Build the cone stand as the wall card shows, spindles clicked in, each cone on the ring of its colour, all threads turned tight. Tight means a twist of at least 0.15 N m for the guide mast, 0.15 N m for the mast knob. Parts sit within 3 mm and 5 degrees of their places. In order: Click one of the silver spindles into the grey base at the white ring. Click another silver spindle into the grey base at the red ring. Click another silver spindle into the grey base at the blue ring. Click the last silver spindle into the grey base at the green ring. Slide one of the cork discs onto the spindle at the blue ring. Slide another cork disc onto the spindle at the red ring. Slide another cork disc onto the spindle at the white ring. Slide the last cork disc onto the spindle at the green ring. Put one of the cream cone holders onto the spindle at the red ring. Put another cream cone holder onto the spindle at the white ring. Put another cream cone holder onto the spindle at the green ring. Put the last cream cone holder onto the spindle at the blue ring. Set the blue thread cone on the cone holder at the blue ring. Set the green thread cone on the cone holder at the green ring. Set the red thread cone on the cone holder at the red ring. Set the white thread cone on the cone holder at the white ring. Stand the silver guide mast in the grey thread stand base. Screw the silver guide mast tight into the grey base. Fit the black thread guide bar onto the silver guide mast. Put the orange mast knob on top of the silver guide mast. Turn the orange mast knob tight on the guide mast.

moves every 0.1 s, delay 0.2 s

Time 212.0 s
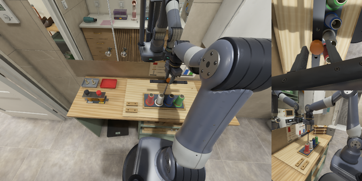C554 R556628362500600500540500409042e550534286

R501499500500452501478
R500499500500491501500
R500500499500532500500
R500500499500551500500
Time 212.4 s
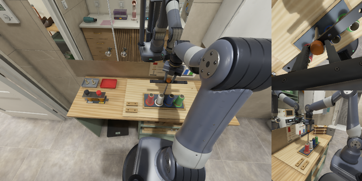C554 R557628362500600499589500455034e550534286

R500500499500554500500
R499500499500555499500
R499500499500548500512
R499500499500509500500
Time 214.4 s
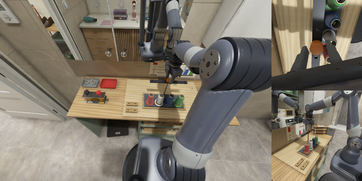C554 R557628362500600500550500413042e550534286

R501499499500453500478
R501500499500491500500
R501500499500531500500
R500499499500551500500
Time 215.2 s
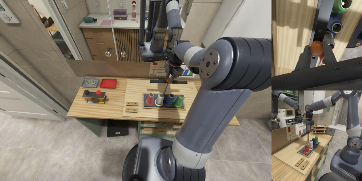C554 R557628362500600500526500403028e550534286

R500499499500469500500
R500499499500449500500
R500499499500445500500
R500500500501445501500
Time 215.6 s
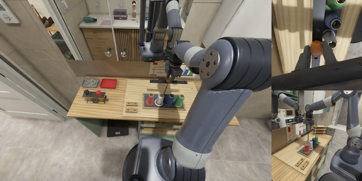C554 R557628362500600500540500408033e550534286

R500500500501453501479
R501500499500492500500
R501499499500532500500
R499499499500551500500
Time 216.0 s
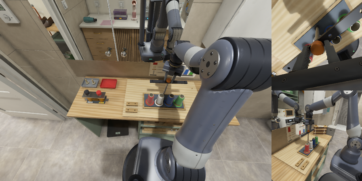C554 R557628362500600500587500451029e550534286

R499499499500555500500
R499499499500555500491
R499499499499551500500
R499499499499532500500
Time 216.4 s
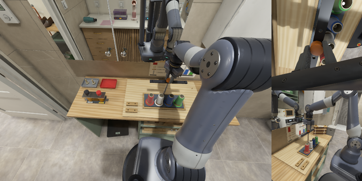C554 R557628362500600500526500403028e550534286

hold
hold
hold
R500499499500500500500
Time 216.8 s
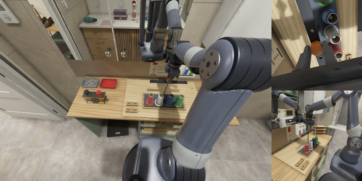C554 R557628362500600501498501400028e550534286

hold
hold
hold
R500499499500500500500
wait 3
R500499499499477500513
R499499499499454500500
R499499499500446500500
R499499499500446500500
R500499499499445500500
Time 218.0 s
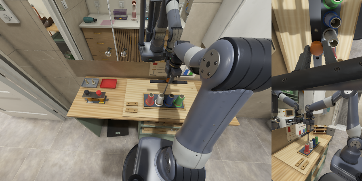C554 R557628362500600500531500405028e550534286

R501500499499453500479
R501500499500491500500
R501500499500532500500
R500499499500551500500
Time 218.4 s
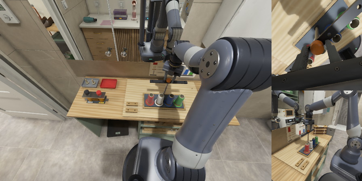C554 R557628362500600499589499455032e550534286

R500499499500555500500
R500499499500555500500
R500499499500547500513
R500499499500509500500
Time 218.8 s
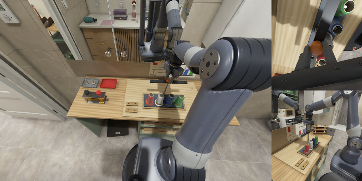C554 R557628362500600500536500407029e550534286

R500499499500468500500
R500500500500449500500
R500500500500445500500
R501500499500446500500
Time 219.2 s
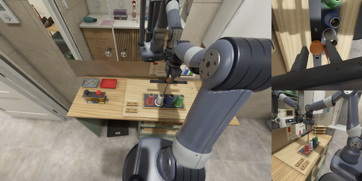C554 R557628362500600500531500405042e550534286

R501499499500453501478
R501499499500491501500
R500499499500532500500
R500500499500551499500
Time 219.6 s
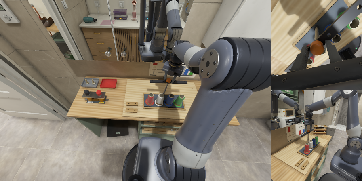C554 R557628362500600499589500454038e550534286

R500500499500555500500
R500500499500555500500
R500500499500547500513
R500500499500509500500
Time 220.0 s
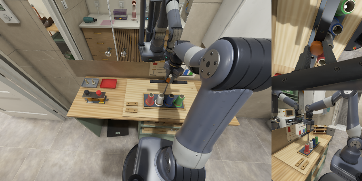C554 R557628362499600500545500411028e550534286

R500499499500469500500
R500499499500449500500
R500499499500445500500
R501500500500445500500
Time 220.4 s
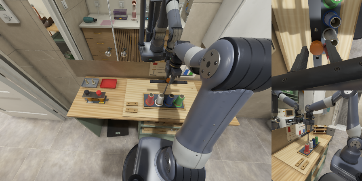C554 R557628362500600500530500405041e550534286

R501500500500453500479
R500499499500491500500
R500499499501531500500
R500499499501551500500
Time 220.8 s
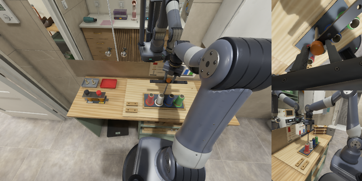C554 R557628362500600499589500455033e550534286

R500499499500555500500
R500499499500555500491
R500499499500547500513
R500499499500509500500
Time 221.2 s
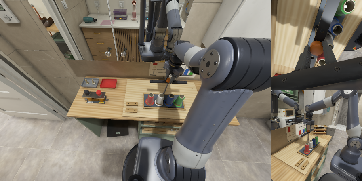C554 R557628362500600500545500411028e550534286

R500499499500468500500
R500500499500449500500
R500500499500445500500
R501500500500445500500
